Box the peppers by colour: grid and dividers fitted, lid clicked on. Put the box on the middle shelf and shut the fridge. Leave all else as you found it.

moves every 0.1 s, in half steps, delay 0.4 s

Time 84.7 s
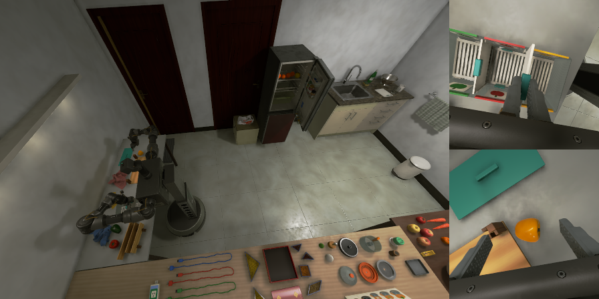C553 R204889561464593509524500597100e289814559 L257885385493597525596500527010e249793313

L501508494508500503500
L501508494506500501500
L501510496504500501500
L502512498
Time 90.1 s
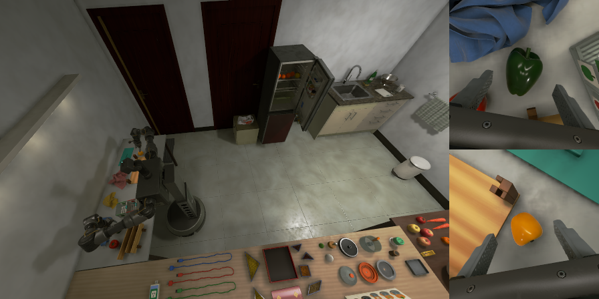C553 R205902560475593472425500566084e277814556 L220902330494600504546499589089e259803288

R498554500500500500497 L498544500
R500552500 L498544500
R502548500 L500542500
R502536500 L502540500
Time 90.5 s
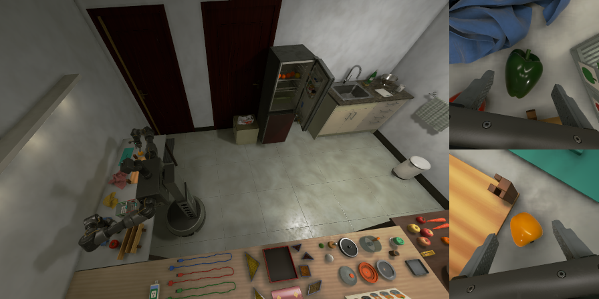C553 R205903560475593472425500566081e276815555 L219903330494600503545500589086e259805288

L500538500
R500502500 L500530500
hold
hold
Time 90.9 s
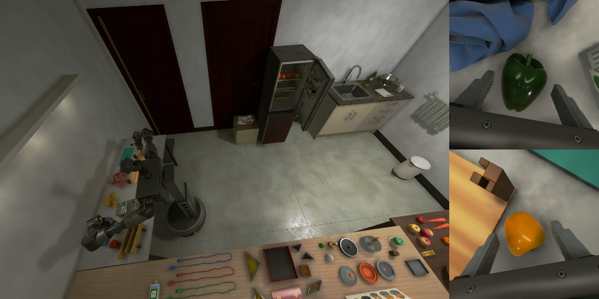C553 R205915560476593472425501566077e272818553 L219913330494600504545500589085e258812289

L500498500
R500500500500500500497 L500500500500500500497
R500500500500500500496 L500500500500500500496
hold
